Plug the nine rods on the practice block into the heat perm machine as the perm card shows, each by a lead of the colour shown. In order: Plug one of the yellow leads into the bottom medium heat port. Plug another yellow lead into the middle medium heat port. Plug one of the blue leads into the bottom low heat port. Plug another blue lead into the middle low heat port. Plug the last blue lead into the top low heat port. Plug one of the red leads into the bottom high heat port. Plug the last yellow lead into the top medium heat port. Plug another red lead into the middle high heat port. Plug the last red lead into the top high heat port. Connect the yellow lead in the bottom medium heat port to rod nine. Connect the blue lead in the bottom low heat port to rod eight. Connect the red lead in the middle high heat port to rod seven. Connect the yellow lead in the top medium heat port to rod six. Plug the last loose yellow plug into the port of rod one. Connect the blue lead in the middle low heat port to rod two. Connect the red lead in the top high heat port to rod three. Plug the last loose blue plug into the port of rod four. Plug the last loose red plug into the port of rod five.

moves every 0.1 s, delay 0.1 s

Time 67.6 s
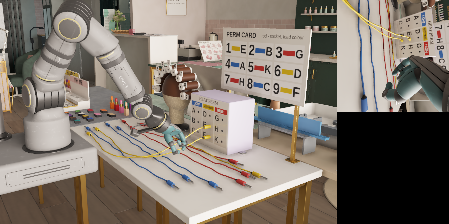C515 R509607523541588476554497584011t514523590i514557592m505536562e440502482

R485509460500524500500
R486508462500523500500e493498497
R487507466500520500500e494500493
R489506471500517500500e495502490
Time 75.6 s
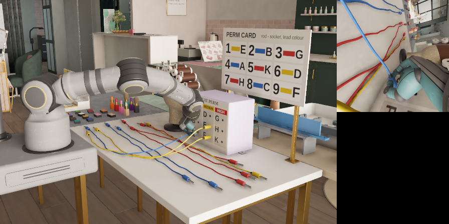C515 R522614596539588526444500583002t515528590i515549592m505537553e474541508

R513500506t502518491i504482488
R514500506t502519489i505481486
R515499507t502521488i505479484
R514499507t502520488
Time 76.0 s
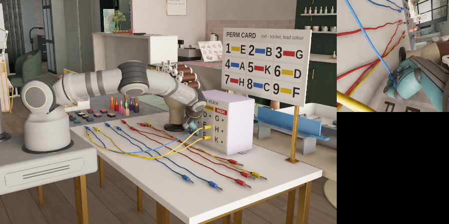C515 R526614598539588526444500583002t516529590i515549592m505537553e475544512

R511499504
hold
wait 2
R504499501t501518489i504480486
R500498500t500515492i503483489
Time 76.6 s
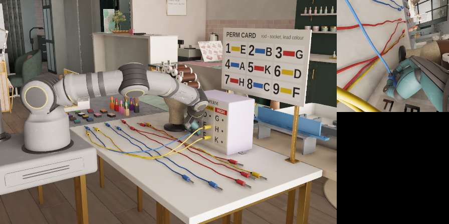C515 R526614599539588526444500583001t517529589i516549592m505537553e475545513

R498498499t500512494i503485491
Rt500508496i502489494
Rt500503498i501496498
R501499500t501500500i499500500
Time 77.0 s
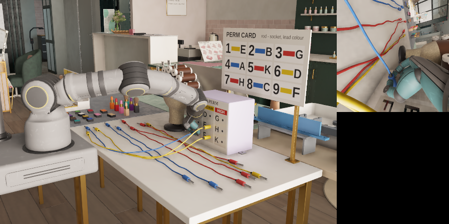C515 R526614598539588526444500583002t516529590i516549592m505537553e475544512

Rt500500499i498501500
Rt500499500i499502500
Rt500498500i500502499
R500500500t499495500i499506499m500500501
Rt498494501i498506499m500499505
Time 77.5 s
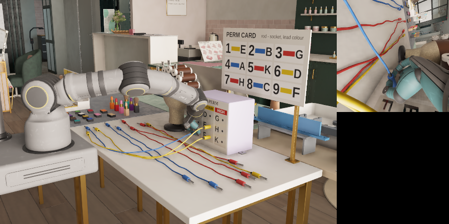C515 R526614598539588526444500583005t517526590i516552592m505537553e475544512

Rt498497501i499504500m500499506
Rt499500501m500499506
R499498499m500500504
R493489494i500499500m500500503
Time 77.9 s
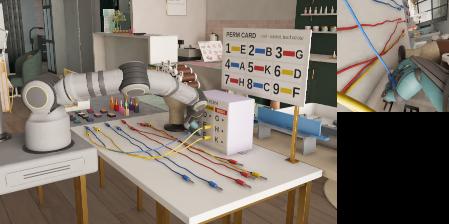C515 R526614599539588526444500583012t515522591i514557592m505536559e475544512

R487480488500502500500
R485477476500508500500
R486481467501515500500
R489488460501521500500
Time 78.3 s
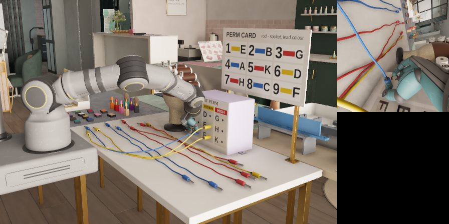C515 R523609595540588525447500585011t515523591i514556592m505536562e473538507

R491492457501524500500
R492494456500524501500
R493494456500524501500
R493494456500524501500
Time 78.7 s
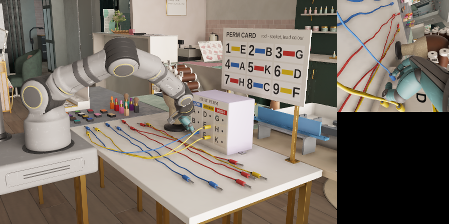C515 R520606582545588515469499595011t515523591i514556592m505536562e468525496

R493494456500525500500
R493494457500525500500
R494495457500525500500
R495497457501525500500
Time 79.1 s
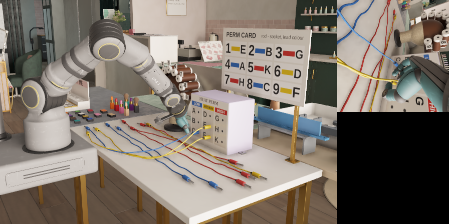C515 R518604567548588502497499600011t515523591i514556592m505536562e459514492

R495498457501524500500
R495501456500524500500e479481500
R496502457500524500500
R496504457500525500500
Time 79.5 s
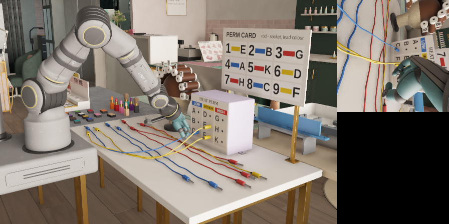C515 R516603552547588490525498597011t515523591i514556592m505536562e451506491

R497506457500525500500
R497507457500525500500
R498509457500525500500e494497498
R498511458500525500500e498502491
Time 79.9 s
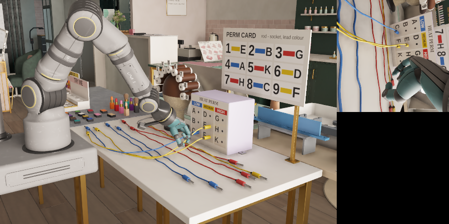C515 R515605536541588477554497584011t515523591i514556592m505536562e446502492

R498512457500525500500e501506484
R498512458500524500500e502509480
R498511460500523500500e502511478
R499510467500519500500e502510481
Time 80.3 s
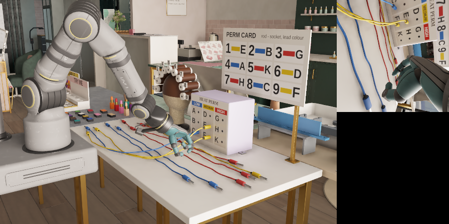C515 R514608523534588468573497568011t515523591i514556592m505536562e446503487

R499507474500515500500e501509485
R500504485e501506491
R500502493e500503495
R500500498499501500500e501501499
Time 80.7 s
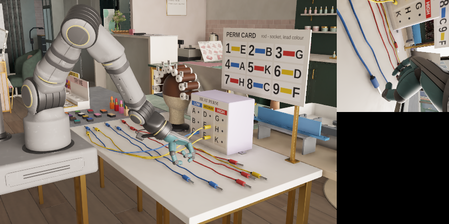C515 R513611513528588462584496554011t515523591i514556592m505536562e447506482

Re500501500
hold
hold
R501500500
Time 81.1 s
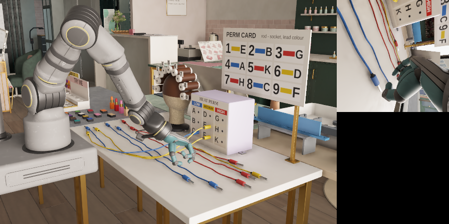C515 R513611513527588461585497553011t515523591i514556592m505536562e447507481

R501506500500501500500
R501517501
R500525501500502500500e518527483
R500527501e518531481
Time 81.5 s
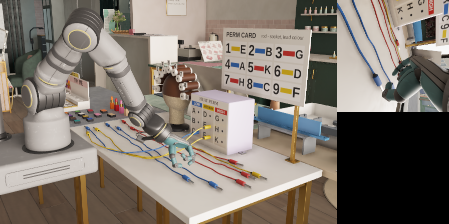C515 R513614513527588461585497552011t515523591i514556592m505536562e448508480

R500525500
R500522500
R500517500t500504500i501495500
R500510501
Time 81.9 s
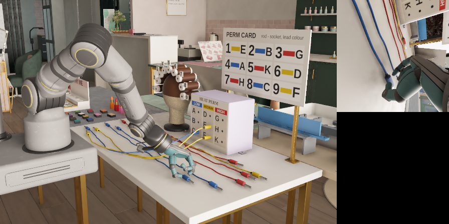C515 R513622513527588461586497551011t515523591i515556592m505536562e454518475

Rt500504500i501495500
Ri500496500
Rt500502500
R501500500t500501498i500496498
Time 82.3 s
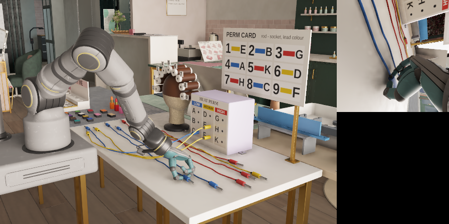C515 R513624513527588461586497551004t514526591i515551592m505536562e455520475

R501493501500499500500t501510494i502489493m500500498
R501482504500496500500t503517490i504483488m500500497
R500473510500491500500t502514493i503487492
R499469518500485500500t502508496i502491495m500500497
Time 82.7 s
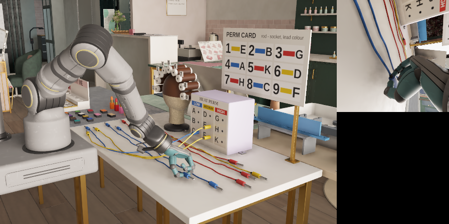C515 R514621514528588461585497553002t514528589i515549591m505536560e454518475

R499471525500480501500t501505498i501494497
R499475530499477501500t501504498i501495497m500500497
R499480534499476501500t500504499
R498485536499476500500i501496498m500500497
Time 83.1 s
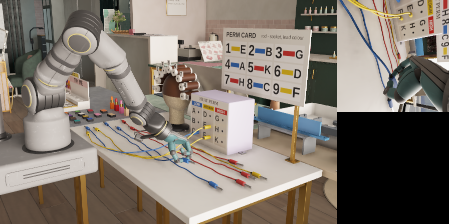C515 R513612522535588468571498570003t515527589i515549591m505536557e448510478

R498489538500476500500
R498492539500475500500t501507498i501494498m500500498
R499493539500475500500m500501498
R499493540500475500500
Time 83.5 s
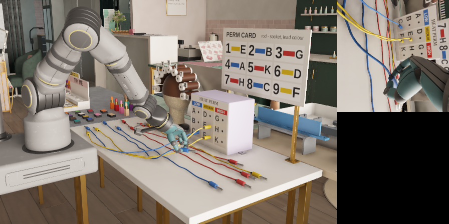C515 R513608535543588478549498587003t515527590i516549591m505536554e448508480

R498493540500476500500t501506498m500501499
R498493540500476500500t500505498
R498493540500476501500
R499493539500476501500i501495498
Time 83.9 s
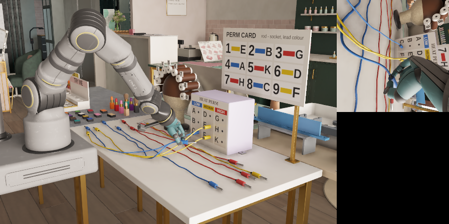C515 R512605550547588492520499598003t514527590i516549591m505538553e451509483

R499493540500476500500t501504498
R499494540500476500500
R499493540500475500500
R499493539499475500500i500496498
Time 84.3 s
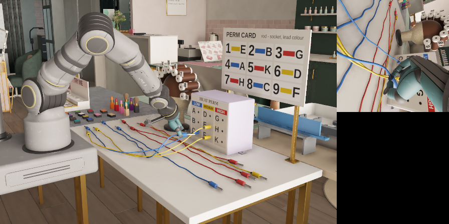C515 R512603563547588504492499600004t515527590i516548592m505538553e456512487

R500494540499476500500t500505498i500495497
R501496541500476500500t501506498i501494497
R504500542500476500500t501507497e522519525
R507504543500477501500t501508497i502492496e523524528
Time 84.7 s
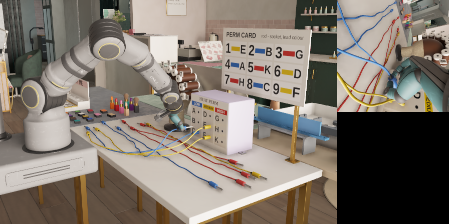C515 R511602575545588515468500595003t514527590i515548591m505538553e460515492

R508506540500479500500t501509496e521524530
R507506533500483500500t501510496i501491495e518524526
R505504523500489500500t501509496
R503502512500494500500
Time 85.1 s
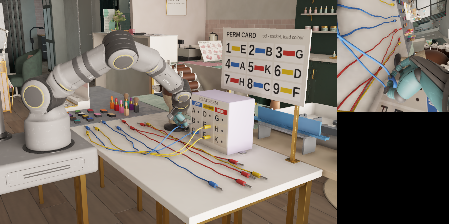C515 R513604588540588525447500585003t514527590i516548591m505538553e467523501

Ri502492496
Rt501505498i501494497
R500500500t501503499i501497498
hold
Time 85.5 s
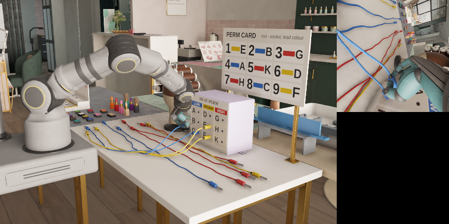C515 R514604590539588526444500583003t514527590i516548592m505538553e469525504

Rt500504499m500500501
Ri500496498
Rt500505498
R505500503
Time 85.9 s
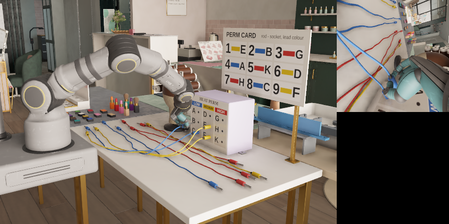C515 R514604590539588526444500583004t514526590i515548591m505538553e469525504

R511501507m500500499
R513501509
R513501508
R510500507i501495498
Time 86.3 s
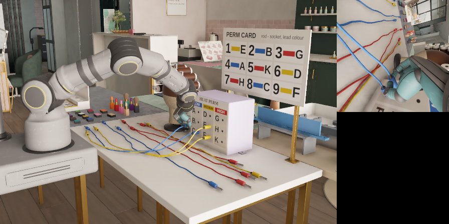C515 R517605593539588526444500583004t514527590i515549591m505538553e470528507

R509500506
R506499504
R504499502
hold
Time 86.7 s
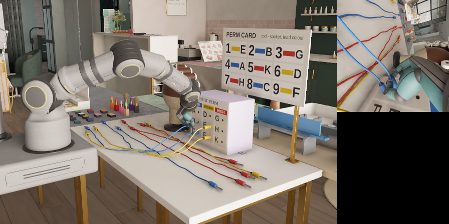C515 R520605594539588526444500583004t514526590i515548591m505538552e471529508

hold
R500500500
hold
R500499500t501507497i501494497m500500501
R501497500t502510495i502491495
R502496501
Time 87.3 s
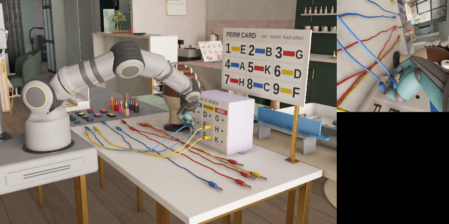C515 R520605594539588526445500583003t514527590i515548591m505538553e471529509

R505496503t501511496i501490495
R507498505m500500499
R510500505
R511500504
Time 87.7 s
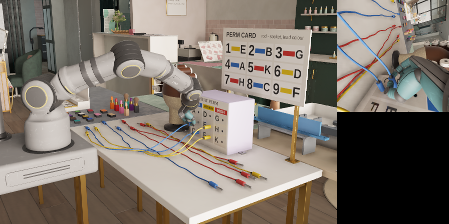C515 R521604596539588526444500583003t514528590i515548592m505538553e471530510

R512500504t502512494i503487492
R512500505t502514492i503485490
R513499505t502516491i504483488
R514499506t502518490i504482487e503512507
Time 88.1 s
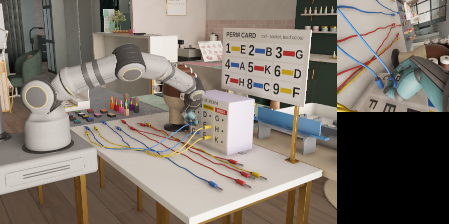C515 R523604597538588526444500583002t515528589i516548592m505538552e472532512

R515499507t501520489i504480485e504514507
R514500506t501520488
R511499504t502520488
hold
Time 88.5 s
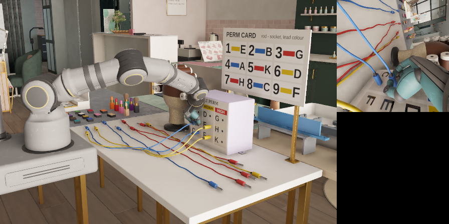C515 R526604599538589526444500583001t516529589i516548591m505538552e473536514

hold
hold
R503498501
R499498500t500516492i503482489
R498498499t500513494i503485491
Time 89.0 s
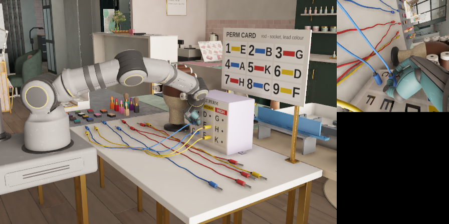C515 R526604599539588526444500583001t517529589i516549592m505537552e473536514

Rt500509496i502489494
Rt501503498i501496498
Rt501500499i501500499
R501499500t501500499i500501499
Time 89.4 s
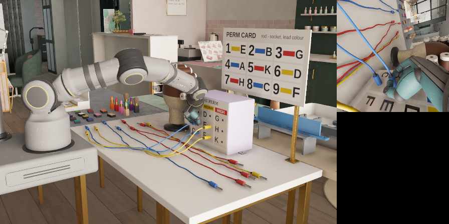C515 R526604599539588526444500583003t516528589i516549592m505538552e473535513

Rt501499499i500501499
Rt501498500i500502500
Rt500495502i500506500m500500502
Rt498494502i499507500m500499505
Rt498496501i499504500m500498506
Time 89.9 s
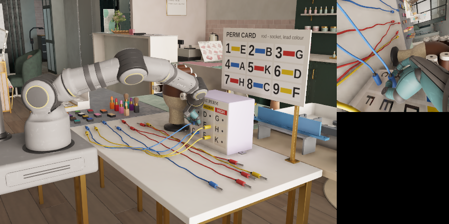C515 R526604599539588526445500583011t517523590i515556592m505537554e473535513

R497494497t498500500m500499506
R490484491500501500500m500500505
R488480481500505500500
R491485468500512500500
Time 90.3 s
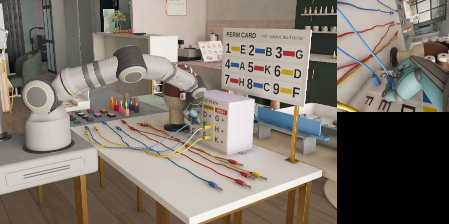C515 R524601597539588526445500584011t515522590i515557592m505536561e472533512

R497494458500518500500
R501502452501522500500m500500501
R503505451501523500500
R505506450501524501500
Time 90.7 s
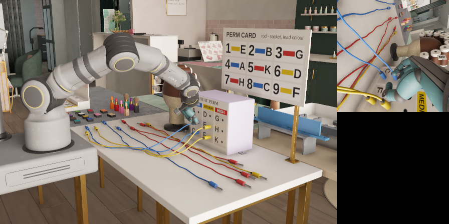C515 R523599584544588518463500593011t515523590i515557592m505536562e468524501

R505506450500524501500
R506506450500524500500
R505506451500524500500
R506507451500524500500
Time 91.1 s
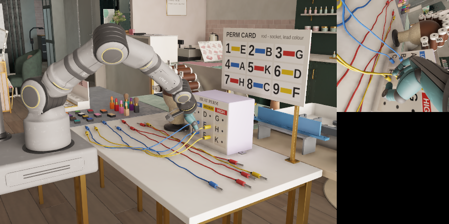C515 R525601567547588506489499599011t515523590i515557592m505536562e462518492

R505507451500524500500
R506507451500524500500
R506507450500524500500
R506507451500524500500
